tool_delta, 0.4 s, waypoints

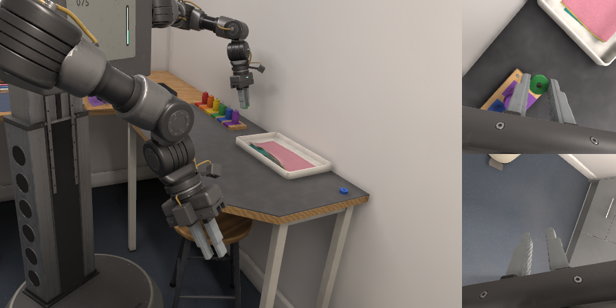R 15 473 623, 48 85 -22, 77 -53 -35, 21. L 100 446 1544, 22 96 -14, -50 -1 -87, 25. Base. Camera 563, 4 40 92, 100 -10 0

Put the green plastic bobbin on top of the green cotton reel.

R500500500 L377419468506500478490 B500500500
